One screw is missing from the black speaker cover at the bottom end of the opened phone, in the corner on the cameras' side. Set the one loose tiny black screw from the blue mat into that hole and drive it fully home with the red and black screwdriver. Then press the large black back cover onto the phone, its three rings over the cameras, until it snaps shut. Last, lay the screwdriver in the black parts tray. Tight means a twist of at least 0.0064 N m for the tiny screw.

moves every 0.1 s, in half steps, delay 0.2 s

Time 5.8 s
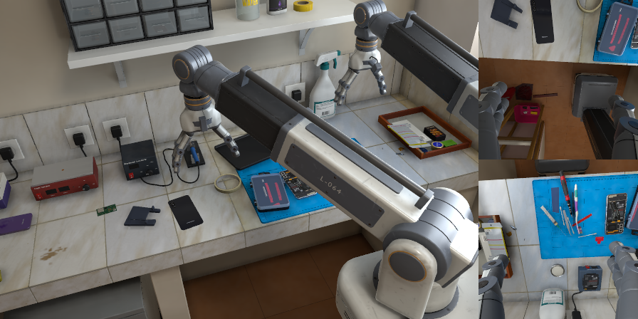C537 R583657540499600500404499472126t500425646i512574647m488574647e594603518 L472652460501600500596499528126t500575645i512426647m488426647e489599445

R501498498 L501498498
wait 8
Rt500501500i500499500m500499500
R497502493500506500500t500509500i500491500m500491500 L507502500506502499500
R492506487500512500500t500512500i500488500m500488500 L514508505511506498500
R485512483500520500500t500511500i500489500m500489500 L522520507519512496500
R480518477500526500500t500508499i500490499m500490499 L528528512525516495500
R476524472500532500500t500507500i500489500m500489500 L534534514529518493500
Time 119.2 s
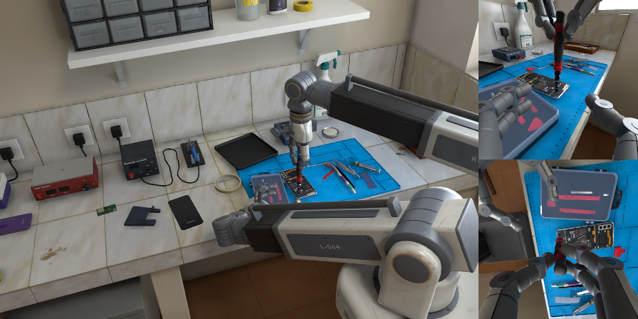C537 R533688500500600500478500597006t500487645i512512646m488510646e552629484 L521708486565521573575500433069t500544645i512458647m488457647e499683428

R497500498501622498500
R498500499503620499500
R498500499502620501500m500496500
R498500499502622501500
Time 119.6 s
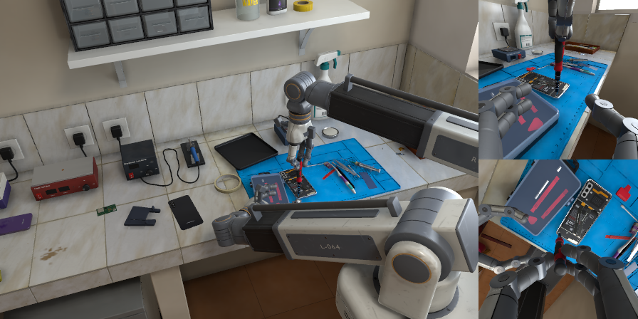C537 R532688499500600500561500579006t500487645i512512646m488510646e551629484 L521708486565521573575500434069t500544645i512458647m488457647e499683428

R499500502500622500500
R499500502500614500500
R502498501500574500500
R502496501500530500500
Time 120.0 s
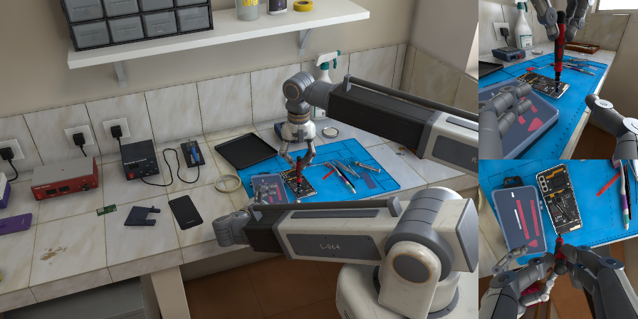C537 R531688499500600500600500505006t500487645i512512646m488510647e551629483 L521708486565521573575500434069t500544645i512458647m488457647e499683428

R502492501
R501490498500492500500
R502492497500452500500
R503494495500408500500
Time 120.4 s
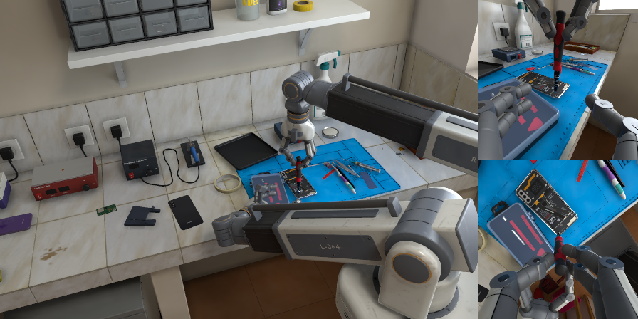C537 R531687500500600500592500462007t500487645i512512646m488510647e550629484 L521708486565521573575500434069t500544645i512458647m488457647e499683428

R505496496500384500500
R507496497500380500500
R506498499499380502500
R506498499497380501500
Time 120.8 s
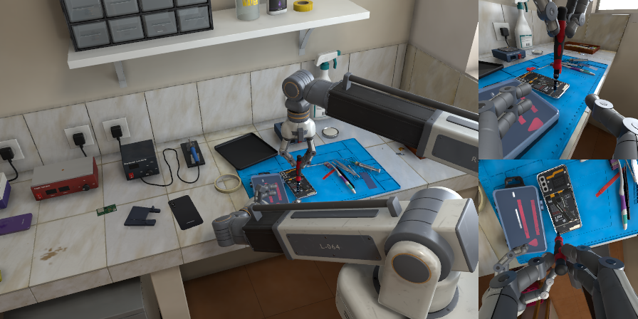C537 R531686499500600500600500505007t500487645i512512646m488510647e551628483 L521708486565521573575500433069t500544645i512458647m488457647e499683428

R507498500498380499500
R506496502500378500500
R504496501500378500500
R503498502500380500500
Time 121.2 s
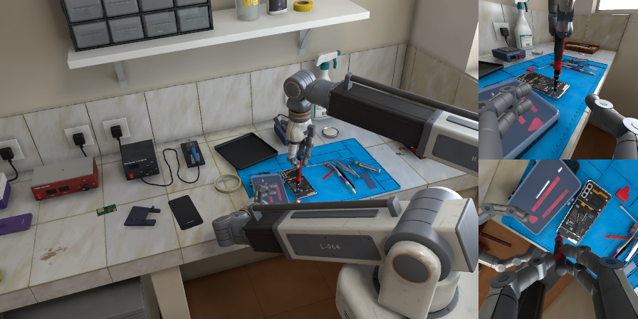C537 R532687499500600500551500586007t500487645i512512646m488510647e552628483 L521708486565521573575500434069t500544645i512458647m488457647e499683428

R503498502498380499500m500495498
R503498502497380501500
R502496504497380501500
R501496503500380500500
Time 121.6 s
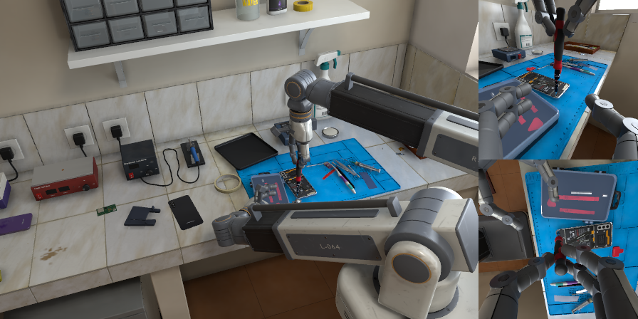C537 R533687500500600500466500594007t500487645i512512646m488510647e552628484 L521708486565521573575500433069t500544645i512458647m488457647e499683428

R501496503500380500500
R499498502500378500500
R499498502500378500500
R497498501498380499500
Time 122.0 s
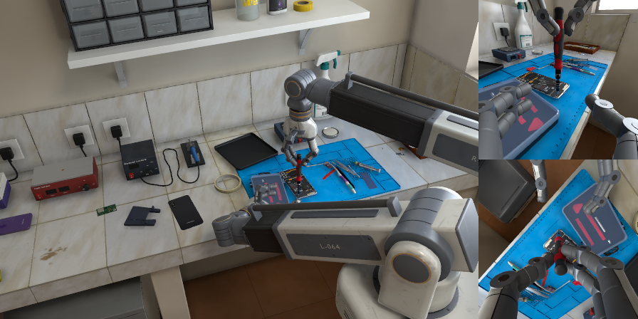C537 R533686501500600500406500534006t500487645i512512646m488509647e552628485 L521708486565521573575500434069t500544645i512458647m488457647e499683428

R498496499498380499500
R498496499497380501500
R498498499499380502500
R497498498500380500500
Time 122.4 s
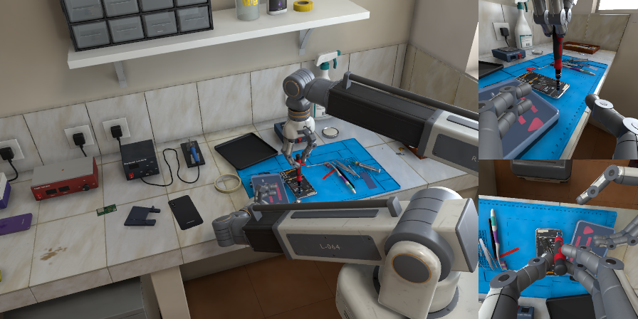C537 R532687501500600500414500449006t500487645i512512646m488509647e551628485 L521708486565521573575500434069t500544645i512458647m488457647e499683428

R498498496500380500500
R499496494500378500500
R501496496500378500500
R501496496498388499500
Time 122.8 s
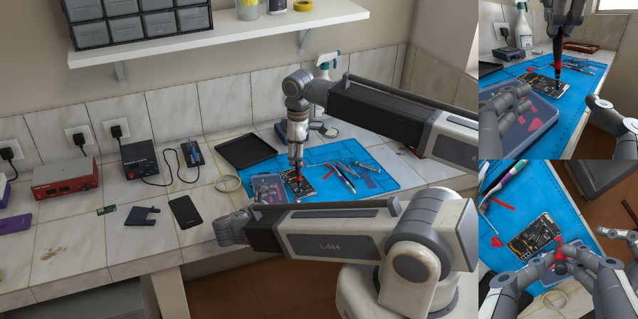C537 R531687501500600500484500401006t500487645i512512646m488509647e550628485 L521708486565521573575500434069t500544645i512458647m488457647e499683428

R502498497498430499500
R501498498500472500500
hold
hold
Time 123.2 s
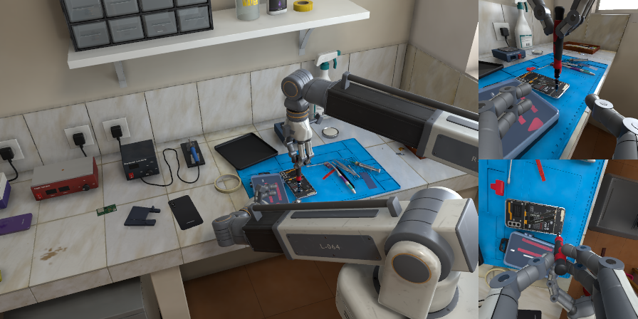C537 R531687500500600500554500416006t500487645i512512646m488509647e550628484 L521708486565521573575500434069t500544645i512458647m488457647e499683428

R501498496
R498498492
hold
R501498496
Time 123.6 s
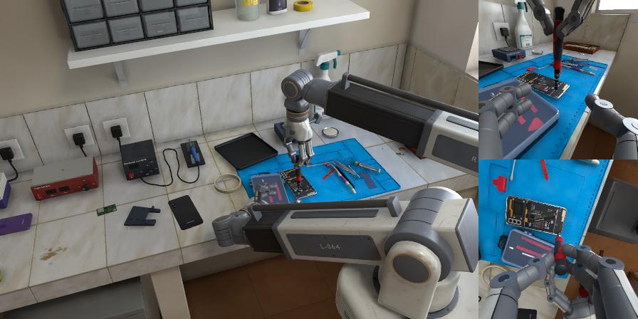C537 R531687500500600500556500417006t500487645i512512646m488509647e550628484 L521708486565521573575500434069t500544645i512458647m488457647e499683428

hold
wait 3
R503498499
R503500499
R503502499
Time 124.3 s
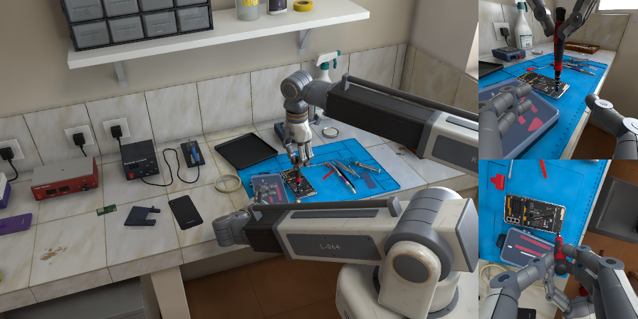C537 R530687499500600500556500417006t500487645i512512646m488509647e550628483 L521708486565521573575500433069t500544645i512458647m488457647e499683428

R503504499
R503504499
hold
hold
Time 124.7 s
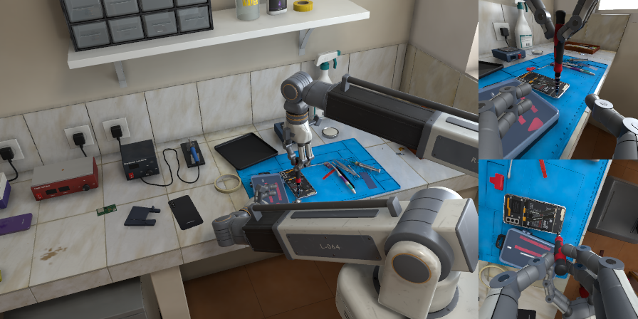C537 R530688499500600500556500417006t500487645i512512646m488509647e550629483 L521708486565521573575500434069t500544645i512458647m488457647e499683428

R501500503500548500500
R499500504500598500500
R501500506502620501500
R503500507502622501500
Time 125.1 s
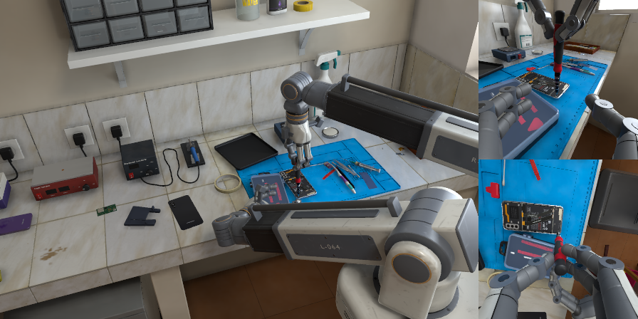C537 R530688500500600500536500407006t500487645i512512646m488509647e550629484 L521708486565521573575500434069t500544645i512458647m488457647e499683428

R504500505502622501500
R504502505500622500500
R507502504500622500500
R508500503500622500500m500495497
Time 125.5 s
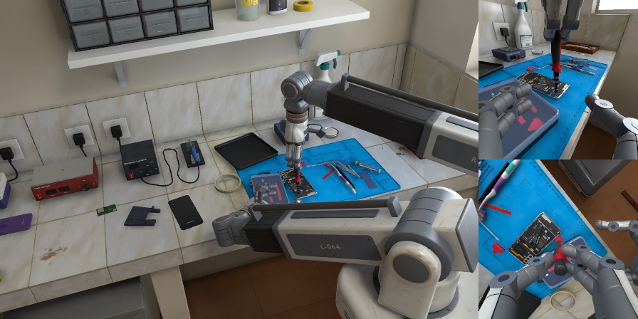C537 R530688501500600500452500412006t500487645i512512646m488509647e550629485 L521708486565521573575500434069t500544645i512458647m488457647e499683428

R509500501500622500500
R507500500502622501500
R508500498502622501500
R508500496500622500500
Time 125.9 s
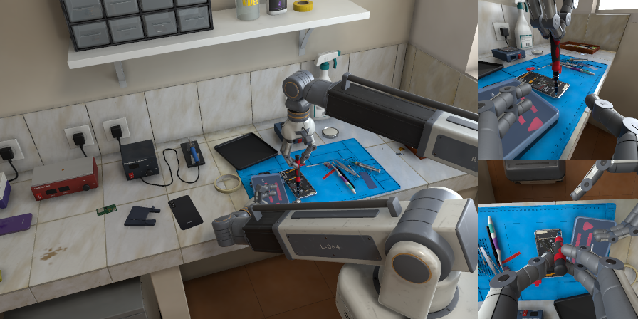C537 R532688502500600500402500481006t500487645i512512646m488509646e551629486 L521708486565521573575500434069t500544645i512458647m488457647e499683428

R508500496500622500500
R508500496500622500500
R507500493502622501500
R506500492503622499500
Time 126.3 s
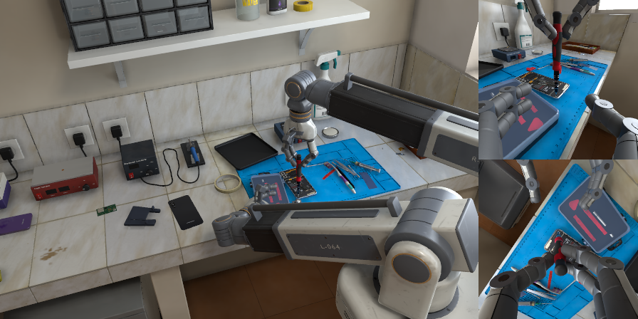C537 R533688502500600500423500563006t500487645i512512646m488509646e552629485 L521708486565521573575500434069t500544645i512458647m488457647e499683428

R504500491501620498500
R501500491500620500500
R498500492502622501500
R498500492502622501500
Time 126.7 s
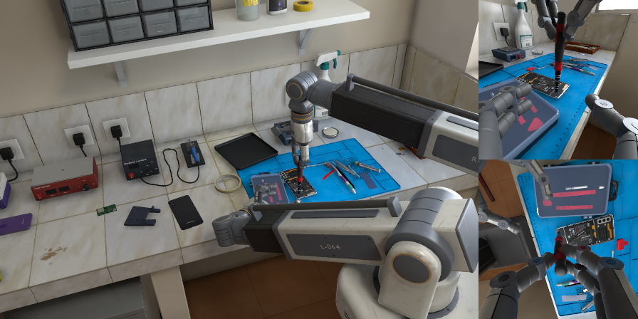C537 R534688500500600500499500600006t500487645i512512646m488509646e553629484 L521708486565521573575500433069t500544645i512458647m488457647e499683428

R497500493500622500500
R496500495500622500500
R494500494500622500500
R494500494502622501500
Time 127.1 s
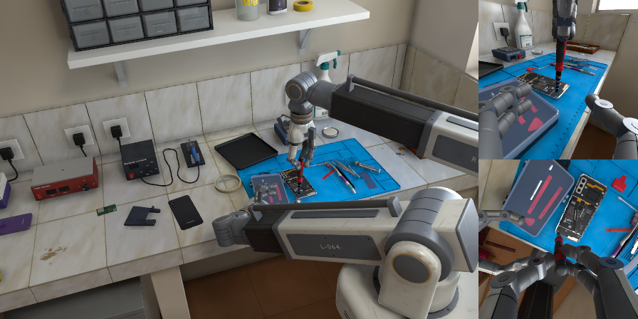C537 R533688499500600500576500565006t500487645i512512646m488509646e553629483 L521708486565521573575500433069t500544645i512458647m488457647e499683428

R494500498503622499500
R496500499500614500500
R497498501500574500500
R501494498
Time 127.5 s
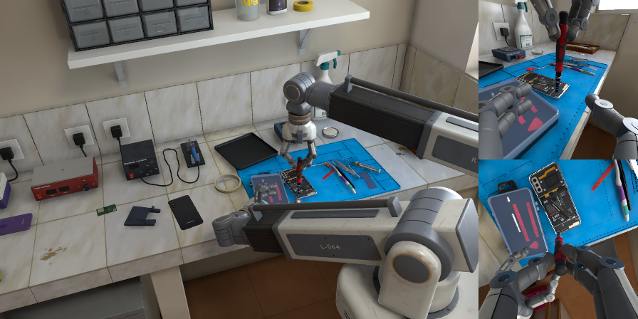C537 R531688499500600500599500483006t500487645i512512646m488509646e551629483 L521708486565521573575500434069t500544645i512458647m488457647e499683428

R501492498
R501490498500492500500
R504492498500452500500
R507494497500408500500
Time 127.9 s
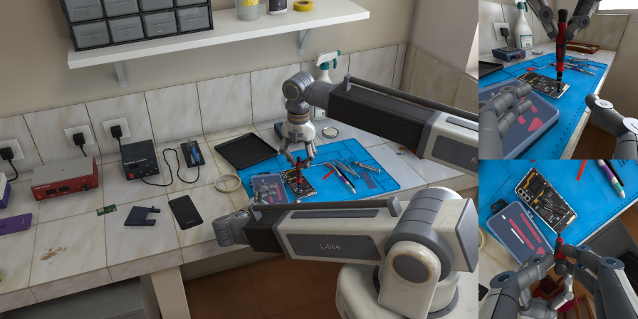C537 R531687499500600500593500463006t500487645i512512646m488509646e551629483 L521708486565521573575500434069t500544645i512458647m488457647e499683428

R508496498498386499500
R509496501498380499500
R509498501497380501500
R508498503499380502500
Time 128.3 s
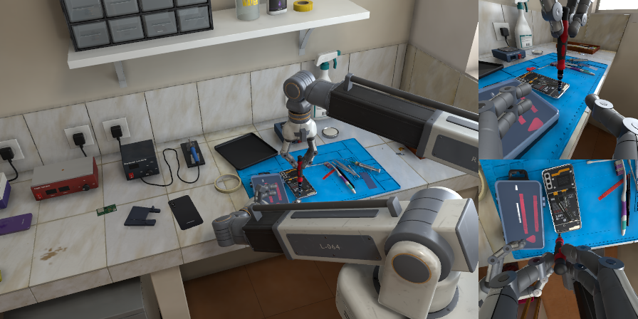C537 R532687499501600500596499527006t500487645i512512646m488509646e551628482 L521708486565521573575500433069t500544645i512458647m488457647e499683428

R507498504499378502500
R507496504500378500500
R504496505500380500500
R501498506500380500500
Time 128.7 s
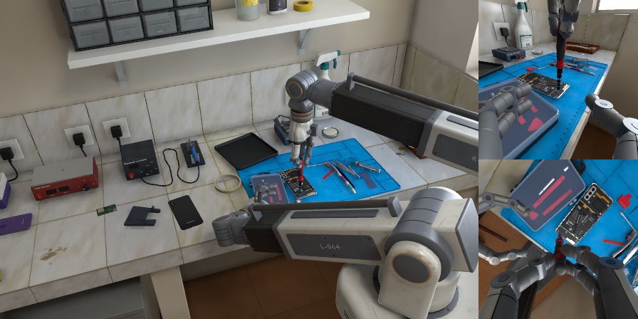C537 R533687500500600500540500591006t500487645i512512646m488509646e553628483 L521708486565521573575500434069t500544645i512458647m488457647e499683428

R501498506498380499500
R501498506498380499500
R499496504500380500500
R498496503499380502500
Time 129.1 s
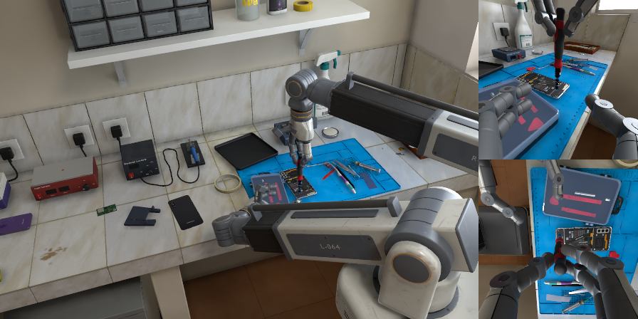C537 R533687501500600500456500590006t500487645i512512646m488509646e553628484 L521708486565521573575500434069t500544645i512458647m488457647e499683428

R494496501498378499500
R494498501498378499500
R494498501500380500500
R496498499499380502500
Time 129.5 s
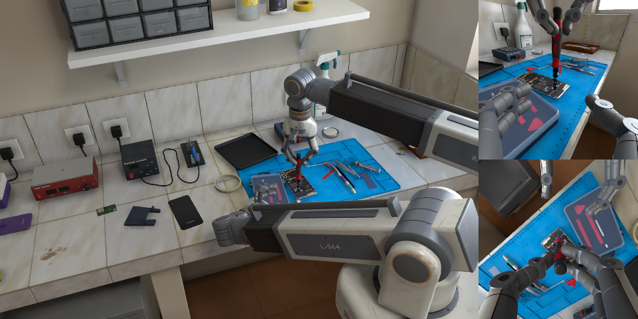C537 R532686502500600500403500523006t500487645i512512646m488509646e552628486 L521708486565521573575500434069t500544645i512458647m488457647e499683428

R495496497500380500500
R496498495500380500500
R497498493498380499500
R497498493498380499500m500496499
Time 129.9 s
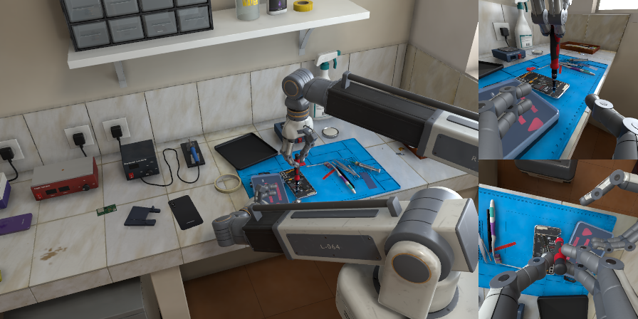C537 R531687502500600500420500440006t500487645i512512646m488509646e550628486 L521708486565521573575500434069t500544645i512458647m488457647e499683428

R498496492500378500500
R500496493499378502500
R503496492498380499500
R504498493500388500500
